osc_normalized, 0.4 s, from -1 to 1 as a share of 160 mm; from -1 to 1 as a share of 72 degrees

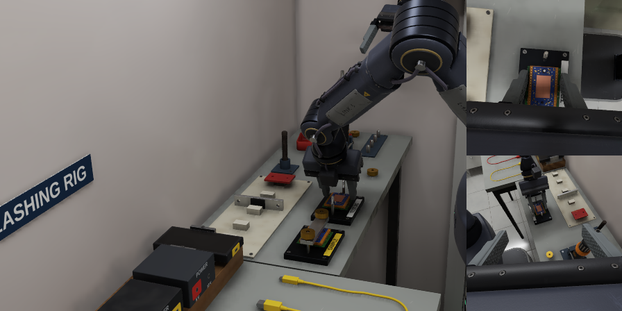R 360 -114 289, 23 78 -59, 96 -27 1, 110. L 406 137 37, -1 -52 -86, -100 1 1, 47. Camera 69 1428 619, 38 -86 -35, -92 -39 -5

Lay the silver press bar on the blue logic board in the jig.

[0.000, 0.000, 0.000, 0.000, 0.000, 0.000, -1.00, 0.006, 0.001, 0.033, 0.000, 0.000, 0.000, 0.14]
